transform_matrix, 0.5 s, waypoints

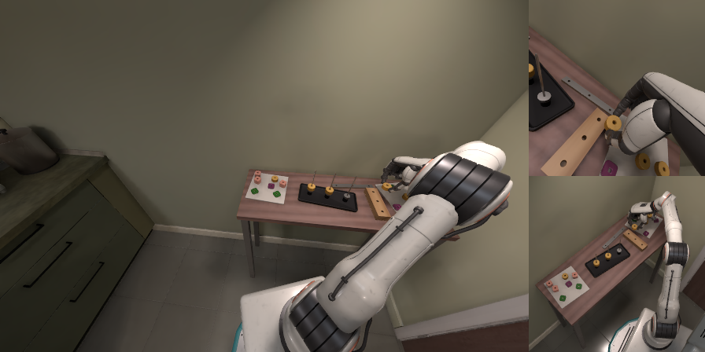R 451 -536 99, 1 17 -99, 100 -8 0, 16, tips 21 40 176, 21 93 178, 9 62 91, -14 58 81, -31 58 73. Base. Camera 22 136 683, 71 -15 -69, -21 -98 0
matrix: 0.077 0.997 0.014 0.451 0.983 -0.078 0.169 -0.536 0.170 0.001 -0.986 0.099; gripper: 0.016; thumb: 0.021 0.040 0.176; index: 0.021 0.093 0.178; middle: 0.009 0.062 0.091; ring: -0.014 0.058 0.081; little: -0.031 0.058 0.073
base: 0.000 0.000 0.000

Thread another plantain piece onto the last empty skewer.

matrix: 0.069 0.998 0.014 0.462 0.981 -0.070 0.178 -0.437 0.179 0.001 -0.984 0.174; gripper: 0.001; thumb: 0.022 0.048 0.174; index: 0.022 0.086 0.177; middle: 0.009 0.064 0.089; ring: -0.015 0.061 0.079; little: -0.030 0.059 0.072
